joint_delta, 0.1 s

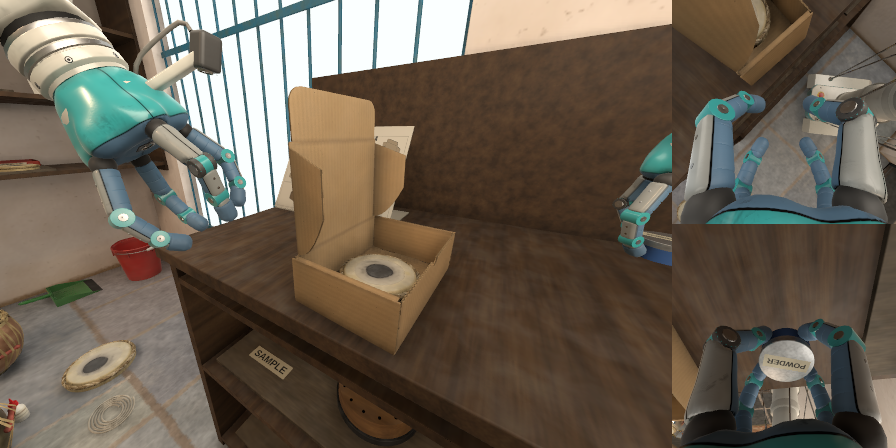R joints 45 86 -39 117 -90 89 44, 389 -401 124, 1 0 -100, -100 2 -1, 44, tips 0 -25 123, 27 0 123, 0 33 123, -30 0 123. L joints 68 57 -54 121 -88 69 -53, 402 97 170, 6 -50 -86, -63 -69 36, 53, tips 0 33 123, 33 0 123, 0 -33 123, -33 0 123. Torso joints 374. Base. Head -5 21. Camera 170 -8 245, 93 -7 -35, -8 -100 0

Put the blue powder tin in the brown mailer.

R572392469504466560585485t500511496i483500493m500481494r516500494 L500500500500500500499501t500500500i501500500m500499500r500500500 B500500500
